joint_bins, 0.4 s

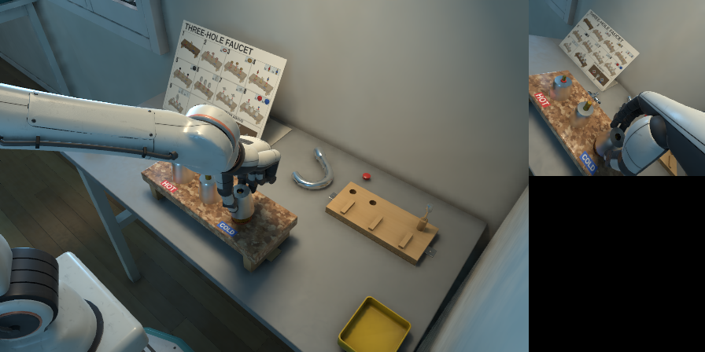R joints 28 -14 128 24 53 -82, 482 -101 162, 0 1 -100, 95 30 0, 44, tips 21 33 177, 34 98 178, 8 98 177, -14 61 80, -31 60 72. Torso joints 392. Base. Camera 86 -519 777, 54 47 -70, 66 -76 -1

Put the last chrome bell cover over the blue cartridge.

128 130 132 133 123 125 56 128 128 128 128 128 128 128 128 128 128 128 128 128 128 128 128 128 128 128
